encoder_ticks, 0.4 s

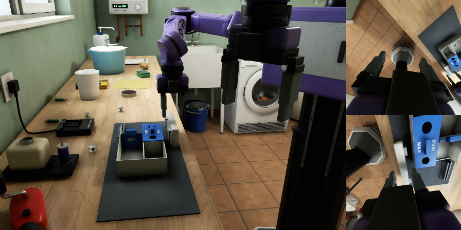R joints 124 78 48 126 -61 -95 19, 398 -312 958, 0 0 -100, 82 -57 0, 44. L joints 142 -6 20 69 17 -87 48, 575 82 1130, 0 0 -100, 0 -100 0, 94. Torso joints 785. Camera 967 309 1279, -63 -68 -37, -74 68 0
3457,2941,2596,3486,1353,966,2265,44,3659,1975,2281,2831,2244,1059,2591,94,785

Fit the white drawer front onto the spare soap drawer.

3419,2928,2574,3478,1293,1030,2246,44,3660,1976,2281,2832,2244,1060,2591,94,785
